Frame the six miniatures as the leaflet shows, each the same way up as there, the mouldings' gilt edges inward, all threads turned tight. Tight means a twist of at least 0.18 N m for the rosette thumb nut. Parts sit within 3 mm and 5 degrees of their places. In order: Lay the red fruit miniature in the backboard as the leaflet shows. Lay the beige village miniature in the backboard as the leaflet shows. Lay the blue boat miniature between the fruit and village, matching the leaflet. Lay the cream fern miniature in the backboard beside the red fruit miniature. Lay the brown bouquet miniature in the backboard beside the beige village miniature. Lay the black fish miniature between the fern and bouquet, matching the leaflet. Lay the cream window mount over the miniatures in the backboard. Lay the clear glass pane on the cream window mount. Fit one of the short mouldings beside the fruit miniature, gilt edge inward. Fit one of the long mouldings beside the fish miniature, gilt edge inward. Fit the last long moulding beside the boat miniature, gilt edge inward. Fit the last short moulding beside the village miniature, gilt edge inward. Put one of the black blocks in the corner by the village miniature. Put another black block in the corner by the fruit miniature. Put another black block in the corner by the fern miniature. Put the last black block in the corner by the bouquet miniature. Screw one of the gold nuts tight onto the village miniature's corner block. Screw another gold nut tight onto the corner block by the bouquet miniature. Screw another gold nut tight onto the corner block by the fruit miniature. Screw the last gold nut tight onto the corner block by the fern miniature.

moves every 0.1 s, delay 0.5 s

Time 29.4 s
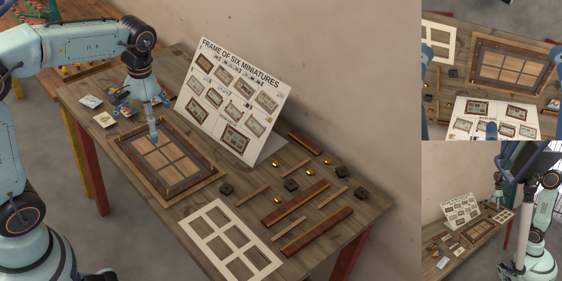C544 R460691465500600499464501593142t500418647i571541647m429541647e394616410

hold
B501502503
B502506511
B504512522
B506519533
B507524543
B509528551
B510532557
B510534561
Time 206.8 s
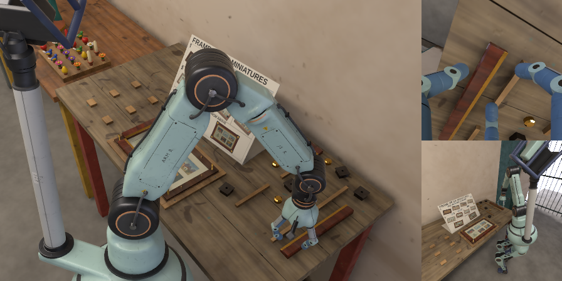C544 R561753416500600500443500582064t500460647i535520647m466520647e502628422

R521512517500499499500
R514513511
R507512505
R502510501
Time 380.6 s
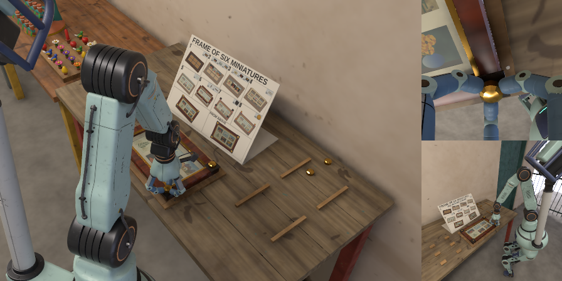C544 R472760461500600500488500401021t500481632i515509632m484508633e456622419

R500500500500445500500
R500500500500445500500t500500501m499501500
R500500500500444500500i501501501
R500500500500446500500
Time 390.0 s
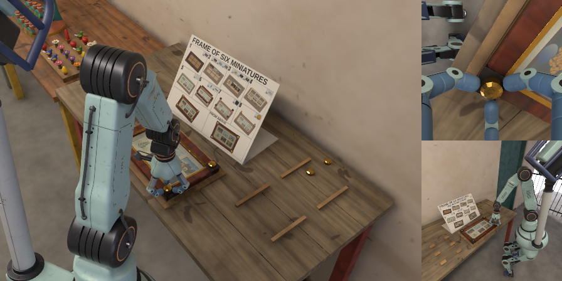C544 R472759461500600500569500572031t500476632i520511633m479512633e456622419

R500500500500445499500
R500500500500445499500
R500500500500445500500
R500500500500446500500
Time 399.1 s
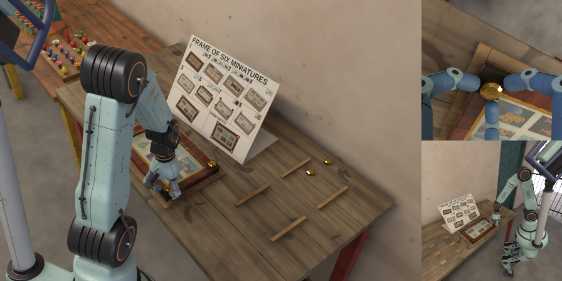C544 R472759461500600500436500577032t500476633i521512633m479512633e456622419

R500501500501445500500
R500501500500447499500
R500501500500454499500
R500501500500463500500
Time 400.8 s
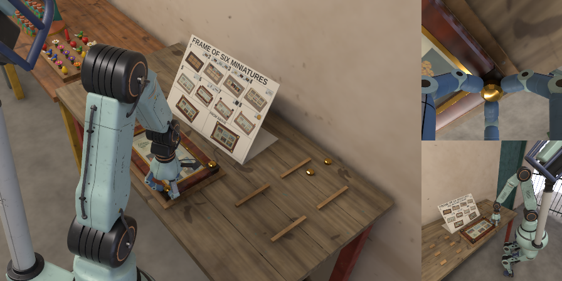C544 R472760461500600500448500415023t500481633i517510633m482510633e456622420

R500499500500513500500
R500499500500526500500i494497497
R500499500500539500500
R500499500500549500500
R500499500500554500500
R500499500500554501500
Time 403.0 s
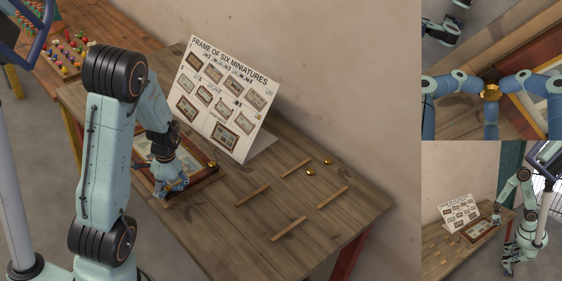C544 R472760461500600500554500584021t500481632i516508632m484509632e456623420

R500499500500555500500
R500499500500555501500
R500499500500554501500
R500500500500555500500
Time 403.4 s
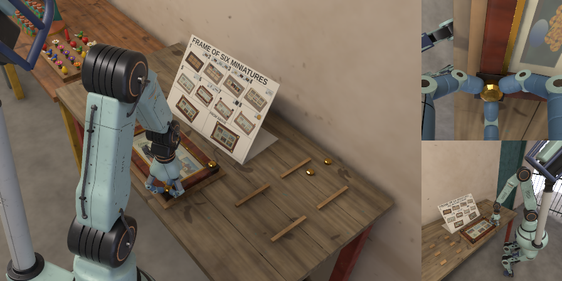C544 R472760461500600500598500518021t500481632i516508632m484509632e456623420

R499500500500555500500i493498496m505495497
R499499500499554500500
R500499500499546500500
R500500500500538500500
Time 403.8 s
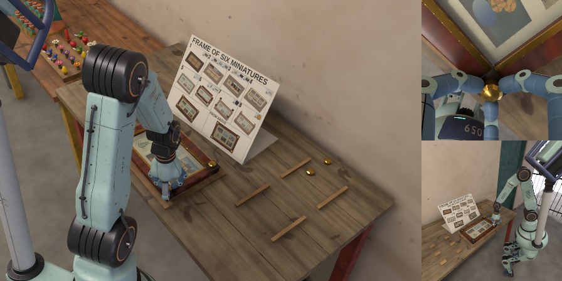C544 R472760461499600500579501439021t500481632i516508632m484509632e456623420

R500499500500522500500
hold
R499500500500501500500
hold
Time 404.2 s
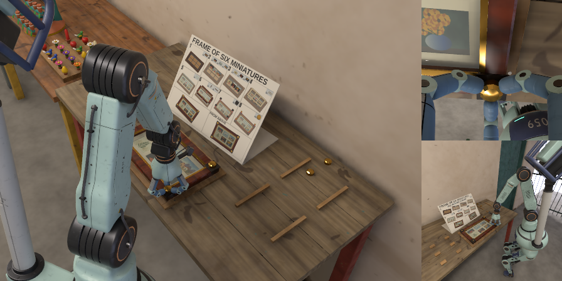C544 R472760461500600500511500401021t500481632i516509632m483508632e456623420

R500499500
R500499500500498500500i495498497m504497497
R500499500500487500500t500501499i498499499m502499499
R500499500500474500500t500499500i501500500m499501500
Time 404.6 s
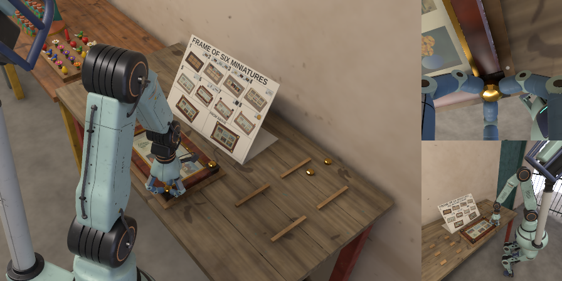C544 R472760461500600500484500401021t500481632i516509632m483508632e456623420

R500499500500460499500t500497500i503501500m498502500
R500498500500450499500t500496500i503502500m497502500
R500499500500446500500
R500499500500446500500i502501500m498501500
R500500500500446500500m499502500
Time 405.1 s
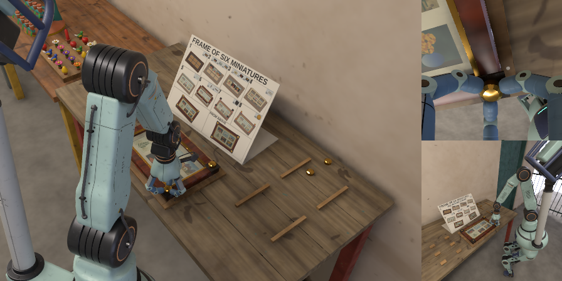C544 R472760461500600500492500400022t500481632i516509632m483508632e456623420

R500500500500445500500
R500500500500444500500i501501500
R500500500500445500500
R500500500500446501500
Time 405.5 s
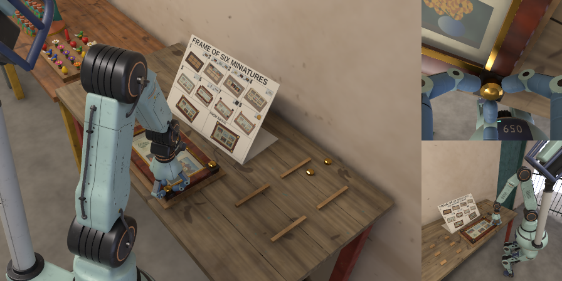C544 R472760461500600500558500418029t500477632i519511632m480510632e456622419

R500500500500446501500
R500500500501446500500
R500500500501445500500
R500500500500445500500
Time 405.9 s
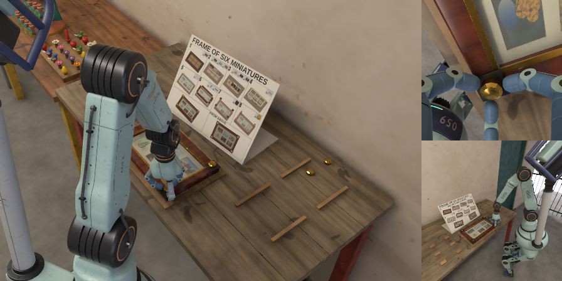C544 R472760461500600500599500488031t500476632i520512632m479511632e456622419

R500500500500445499500
R500500500500446499500
R500500500500446500500
R500500500500445500500
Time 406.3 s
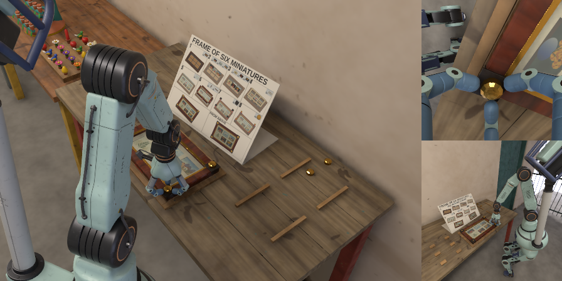C544 R472760461500600500576500564032t500476632i520512632m479512632e456622419

R500500500500445500500
R500500500500445500500
R500500500500445500500
R500500500501445500500
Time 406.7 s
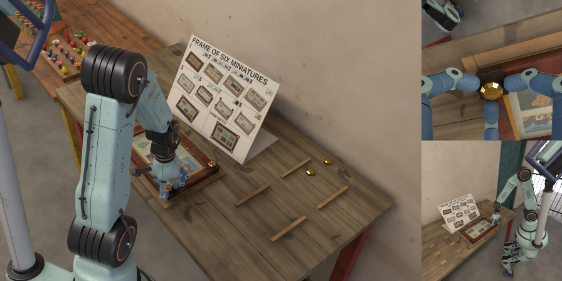C544 R472760461500600500504500600032t500476632i520512632m479512632e456622419

R500500500501445500500
R500500500500446499500
R500500500500444499500
R500501500500446500500
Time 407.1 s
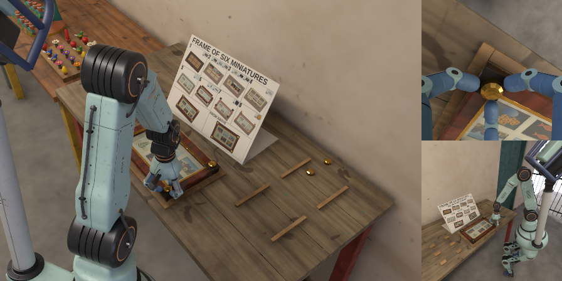C544 R472760461500600500429500570032t500476632i520512632m479512632e456622419

R500501500500448500500
R500501500501454500500
R500501500501463500500
R500500500500478500500
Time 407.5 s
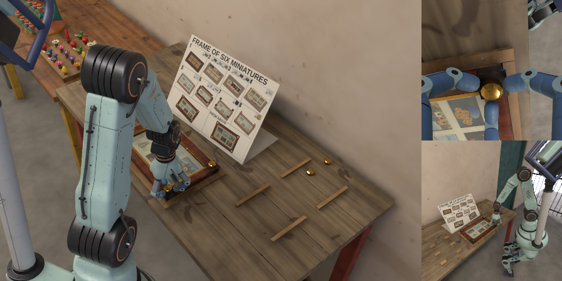C544 R472760461500600500400500495032t500476632i520512632m479512632e456622419

R500500500
hold
hold
Rt500505500i496497500m504498500
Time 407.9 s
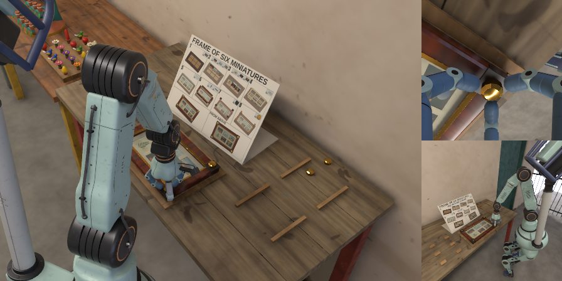C544 R472760461500600500432500427032t500476632i520512632m479512632e456622420

hold
Rm504498500
Rt500503500i496498500m504498500
Rt500498500i500500501m501500500
Rt500503497i494497496m506497496
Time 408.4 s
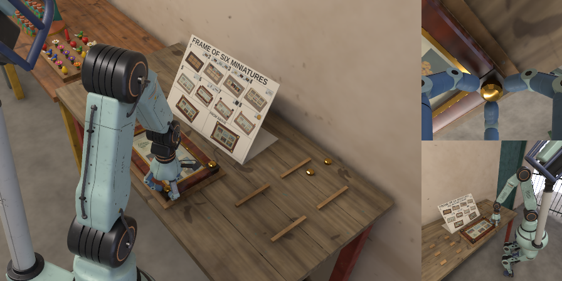C544 R472760461500600500447500415032t500476632i520512632m479512632e456623420

Rt500507495i489493492m512494492
Rt500511493i485491488m516491488
R500500500500502500500t500510495i486492490m515492490
R500499500500512500500m514492490
R500499500500526500500
R500499500500540500500
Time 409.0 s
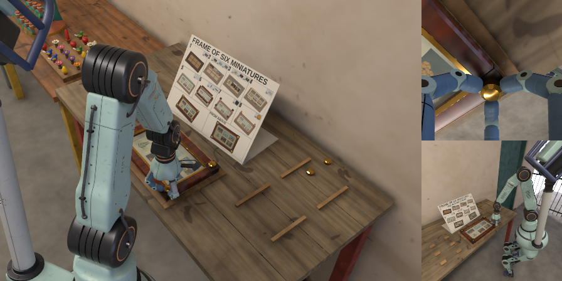C544 R472760461500600500447500415023t500480632i516510633m483510633e456623420

R500499500500551500500
R500499500500555500500
R500499500500556501500
R500499500500555501500
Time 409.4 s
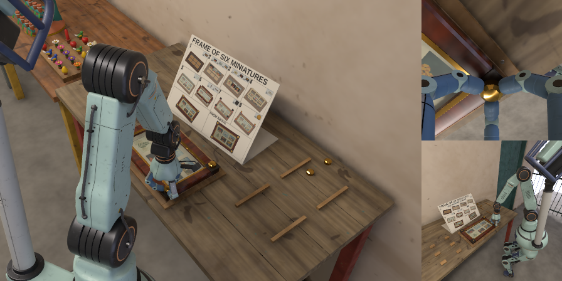C544 R472760461500600500441500420020t500481631i516509632m484509632e456623420

R500499500499556501500
R500499500499556500500
R500499500500556500500
R500499500500555500500
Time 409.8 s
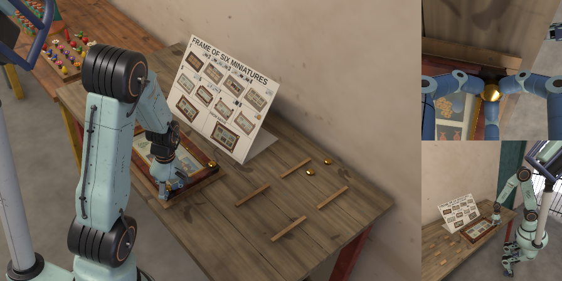C544 R472760461500600500403500477020t500482631i516509632m484509632e456623420

R500499500500556500500
R500499500500556500500
R500499500501556500500
R500499500501556500500
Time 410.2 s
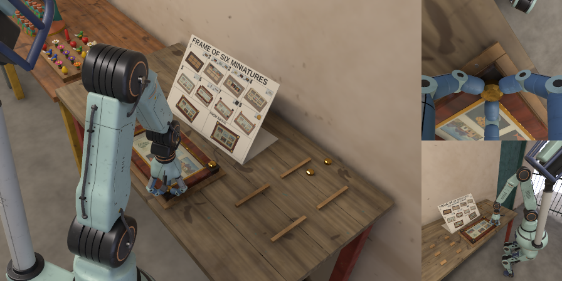C544 R472760461500600499418500558020t500482631i516509632m485509632e456623420

R500499500500556501500
R500499500500556501500
R500499500500555500500
R500499500500548500500
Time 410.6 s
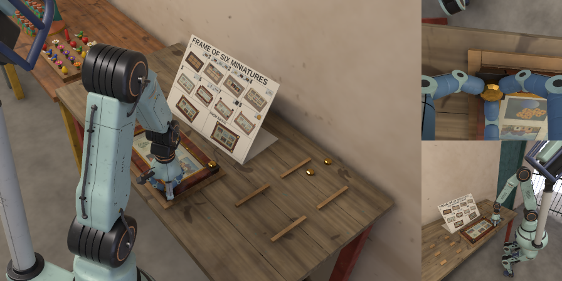C544 R472760461500600499488501599020t500482631i516509632m485509632e456623420

R500499500500541500500t500509494i484494489
R500499500500537500500
R500499500500535500500
R500499500500535500500i483497489m512489490
